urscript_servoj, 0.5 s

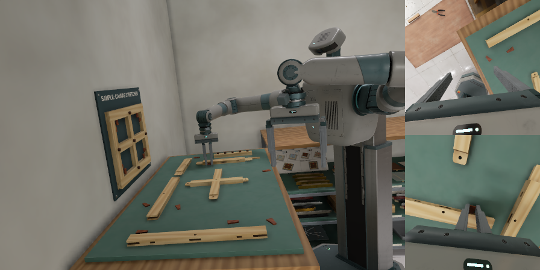R joints 75 79 -79 113 86 -87 -28, 491 -490 872, 1 1 -100, 88 -48 1, 19. L joints 111 49 -99 97 -75 95 -95, 610 310 1054, 0 0 -100, 60 -80 0, 128. Torso joints 656. Base. Camera 1216 934 1314, -44 -88 -17, -88 46 -12
servoj([1.3150, 1.3706, -1.3813, 1.9653, 1.4980, -1.5120, -0.4832]) # right
rq_move(217) # right
servoj([1.9413, 0.8468, -1.7304, 1.6984, -1.3124, 1.6582, -1.6564]) # left
rq_move(0) # left
set_torso([0.656])
set_base([0.000, 0.000, 0.0000])

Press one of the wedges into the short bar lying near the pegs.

servoj([1.3204, 1.3518, -1.3808, 1.9547, 1.4994, -1.5402, -0.4755]) # right
rq_move(189) # right
servoj([1.9400, 0.8451, -1.7309, 1.6949, -1.3127, 1.6580, -1.6586]) # left
set_base([0.000, 0.000, -0.0012])
